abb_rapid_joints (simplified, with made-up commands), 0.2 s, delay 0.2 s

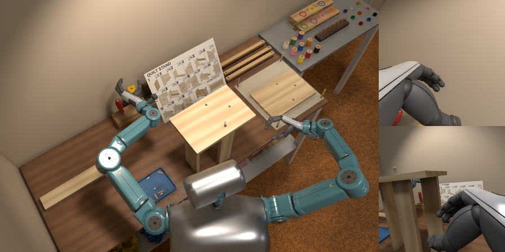R joints 16 125 -12 105 -154 -61 -51, 461 -280 1069, -21 80 -55, 84 44 32, 38, tips 15 20 124, 21 73 125, 4 73 125. L joints 134 40 -117 93 -163 83 -3, 755 333 1127, 100 0 -9, -2 -98 -20, 64, tips 15 -7 124, 21 -86 125, 4 -87 125. Torso joints 144. Base. Camera -258 111 2397, 51 -2 -86, -8 -100 -2
T_ROB_R: MoveAbsJ [16.4,124.7,-12.0,104.9,-154.5,-61.2,-51.1], v10, fine, tool0;
T_ROB_R: g_MoveTo 38.2;
T_ROB_R: Set_thumb [15.0,20.2,123.9];
T_ROB_R: Set_index [21.0,73.4,125.4];
T_ROB_R: Set_middle [3.9,73.3,125.0];
T_ROB_L: MoveAbsJ [134.5,40.3,-116.7,93.4,-163.1,83.4,-3.2], v10, fine, tool0;
T_ROB_L: g_MoveTo 64.2;
T_ROB_L: Set_thumb [15.2,-7.4,124.3];
T_ROB_L: Set_index [20.7,-86.5,125.1];
T_ROB_L: Set_middle [4.3,-86.6,125.2];
Set_torso [144.3];
Set_base [0.0,0.0,0.0];

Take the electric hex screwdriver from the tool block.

T_ROB_R: MoveAbsJ [16.2,124.6,-11.9,105.0,-154.5,-61.1,-51.3], v10, fine, tool0;
T_ROB_R: g_MoveTo 38.3;
T_ROB_R: Set_thumb [14.8,19.6,124.3];
T_ROB_R: Set_index [20.5,73.5,125.4];
T_ROB_R: Set_middle [4.1,73.5,125.2];
T_ROB_L: MoveAbsJ [125.7,21.6,-120.8,64.4,-154.9,87.3,11.2], v600, fine, tool0;
T_ROB_L: g_MoveTo 63.9;
T_ROB_L: Set_thumb [15.1,-7.1,124.2];
T_ROB_L: Set_index [20.7,-86.3,125.1];
T_ROB_L: Set_middle [4.5,-86.4,125.2];
Set_torso [146.0];
Set_base [0.0,-0.1,0.0];
